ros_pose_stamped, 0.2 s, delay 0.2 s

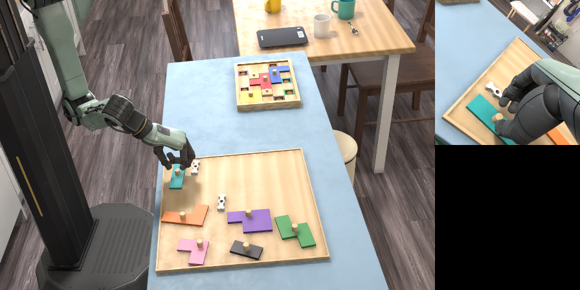R 423 -198 860, 1 1 -100, 98 20 1, 22, tips 19 36 149, 30 77 150, 8 76 149, -14 49 79. Base. Camera 747 -1364 1848, -13 78 -61, 99 9 -9
pose: {position: {x: 0.4234, y: -0.1984, z: 0.8596}, orientation: {x: 0.631, y: 0.776, z: 0.005, w: 0.001}}
gripper: {position: 0.0218}
thumb: {thumb_x: 0.0193, thumb_y: 0.0357, thumb_z: 0.1485}
index: {index_x: 0.0303, index_y: 0.0766, index_z: 0.1500}
middle: {middle_x: 0.0077, middle_y: 0.0764, middle_z: 0.1494}
ring: {ring_x: -0.0138, ring_y: 0.0486, ring_z: 0.0793}
base: {forward: 0.0000, left: 0.0000, turn_left: 0.000}

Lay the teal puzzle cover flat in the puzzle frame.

pose: {position: {x: 0.4233, y: -0.1986, z: 0.8575}, orientation: {x: 0.631, y: 0.776, z: 0.000, w: 0.000}}
gripper: {position: 0.0220}
middle: {middle_x: 0.0076, middle_y: 0.0759, middle_z: 0.1494}
ring: {ring_x: -0.0139, ring_y: 0.0486, ring_z: 0.0794}
